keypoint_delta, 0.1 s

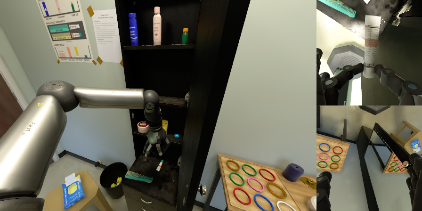R 297 191 51, -24 93 29, -97 -20 -16, 126, tips 0 -75 145, 23 74 147, 0 74 147, -23 74 147. L 9 459 405, 14 99 -2, 97 -13 20, 14, tips 0 17 144, 23 -83 143, 0 -15 146, -23 -78 145. Base. Head 17 25. Camera 847, 0 43 90, 100 0 0

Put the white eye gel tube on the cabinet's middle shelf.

R500500500 L497447498489501504519498504t500493498i500500500m500511496r500500500 B500500500
